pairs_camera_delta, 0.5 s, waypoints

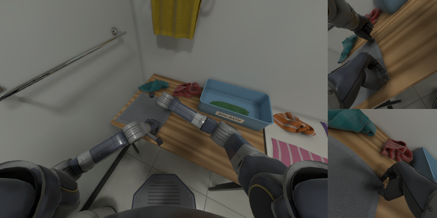R 49 -5 765, 1 59 80, 47 -71 52, 3, tips 15 33 123, 16 59 123, 6 43 64, -10 41 57, -21 40 52. L -51 141 652, 1 60 80, -47 71 -52, 0, tips 16 -37 122, 16 -57 123, 7 -43 64, -10 -41 57, -21 -41 52. Base. Head 0 52. Camera 617, 0 -61 -79

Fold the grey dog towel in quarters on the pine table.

R: position x=-2 y=+4 z=-1 rotation rx=+0.0 ry=+0.4 rz=-0.3 grip=-3 thumb thumb_x=+1 thumb_y=+7 thumb_z=-1 index index_x=+0 index_y=-6 index_z=-1 middle middle_x=+0 middle_y=+1 middle_z=-2 ring ring_x=-1 ring_y=+2 ring_z=-2 little little_x=+0 little_y=+1 little_z=-1 | L: position x=+2 y=-2 z=+3 rotation rx=+0.4 ry=+0.4 rz=-0.3 grip=+1 thumb thumb_x=+0 thumb_y=-5 thumb_z=-1 index index_x=+0 index_y=+5 index_z=-1 middle middle_x=+0 middle_y=-1 middle_z=-2 ring ring_x=-1 ring_y=-2 ring_z=-1 little little_x=+0 little_y=+0 little_z=+0 | base forward=+0 left=+0 turn_left=+0.0
